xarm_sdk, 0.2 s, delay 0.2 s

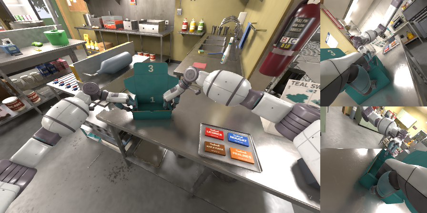R 748 -67 46, 10 -3 -99, -12 99 -4, 0, tips 22 50 153, 24 74 153, 9 57 76. L 729 172 50, 10 -49 -86, 2 87 -49, 0, tips 22 -50 149, 24 -76 154, 9 -58 81. Base. Head 0 42. Camera 198 0 552, 75 0 -67, 0 -100 0
right.set_servo_cartesian([747.7, -67.4, 46.3, -177.9, 5.3, -172.8])
right.set_gripper_position(0)
right.move_thumb(21.8, 49.6, 153.0)
right.move_index(24.4, 74.2, 153.3)
right.move_middle(9.1, 56.6, 75.5)
left.set_servo_cartesian([728.7, 172.1, 50.1, -150.3, 5.8, -178.2])
left.set_gripper_position(0)
left.move_thumb(22.1, -49.7, 149.1)
left.move_index(24.2, -76.2, 153.7)
left.move_middle(9.0, -57.5, 80.9)
base.move(0.0, 0.0, 0.0)
head.move(0.1, 42.0)

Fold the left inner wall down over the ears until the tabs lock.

right.set_servo_cartesian([749.0, -69.9, 31.2, -177.7, 4.4, -172.7])
right.move_thumb(23.7, 65.5, 147.2)
right.move_index(26.3, 63.0, 149.7)
right.move_middle(9.1, 55.3, 79.1)
left.set_servo_cartesian([730.4, 171.3, 42.3, -154.6, 4.9, -178.4])
left.move_thumb(24.1, -63.6, 143.8)
left.move_index(28.0, -51.1, 144.4)
left.move_middle(9.0, -55.9, 79.0)
